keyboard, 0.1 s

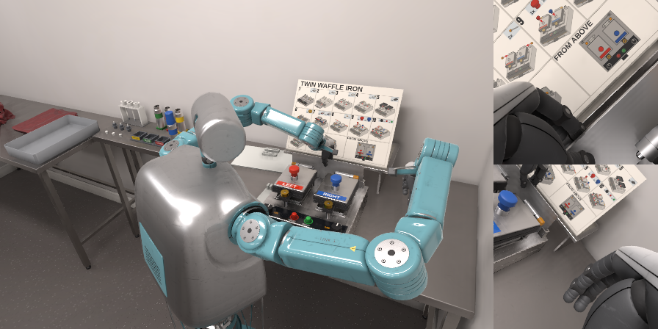R 393 620 749, 0 100 0, 27 0 96, 34, tips 15 22 125, 23 71 126, 6 71 125. L 246 745 1139, 5 99 11, -51 12 -85, 1, tips 15 -39 124, 24 -55 125, 6 -55 126. Base. Camera 909, -5 54 84, 100 9 0

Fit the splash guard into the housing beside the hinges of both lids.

L> z11 thumb 0 5 0 index 0 -5 0 middle 0 -4 0
